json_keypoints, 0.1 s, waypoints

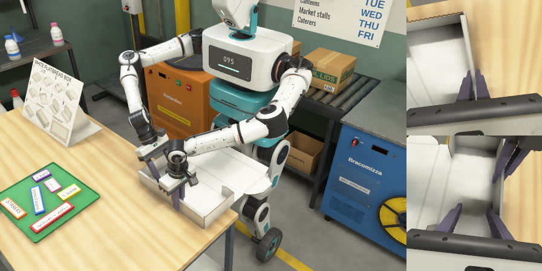R 488 -6 859, -3 50 -87, 100 -2 -4, 66. L 550 102 848, -1 -8 -100, 100 -2 -1, 9. Base. Camera 1119 747 1784, -60 -54 -59, -66 75 -2
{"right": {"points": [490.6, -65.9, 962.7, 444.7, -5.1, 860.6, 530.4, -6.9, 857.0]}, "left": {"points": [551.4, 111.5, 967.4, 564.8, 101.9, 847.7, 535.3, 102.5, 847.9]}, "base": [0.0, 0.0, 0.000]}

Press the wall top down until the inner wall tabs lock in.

{"right": {"points": [492.6, -67.9, 984.7, 449.6, -7.2, 882.5, 529.3, -8.9, 879.1]}, "left": {"points": [551.6, 110.6, 965.5, 563.8, 101.6, 845.8, 537.3, 102.4, 845.9]}, "base": [-0.1, 0.0, 0.000]}
